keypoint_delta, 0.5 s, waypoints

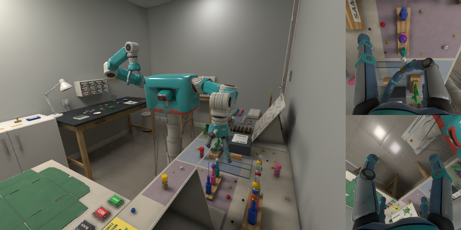R -249 99 1098, 0 100 0, 85 0 -53, 126, tips 0 -73 123, 72 0 123, 0 72 123, -72 0 123. L 174 355 611, -1 100 -1, -97 -1 -24, 9, tips 0 11 111, 85 0 118, 0 -11 111, -78 0 121. Base. Camera 496, -1 29 96, 100 5 0

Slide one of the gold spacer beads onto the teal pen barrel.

R500500500 L501534501508500501491500497t500496497i500500500m500506496r500500500 B500500500
